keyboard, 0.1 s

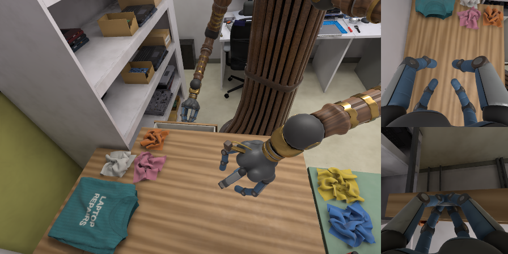R -140 995 928, -30 62 -73, 48 -56 -67, 0, tips 0 -11 178, 9 -1 177, 3 7 177, -9 0 178. L 68 600 299, -53 85 6, -52 -38 77, 59, tips 0 39 179, 40 0 179, 0 -39 179, -40 0 179. Base. Camera 1699, -8 74 66, 99 11 0

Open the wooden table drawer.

R> d1 w6
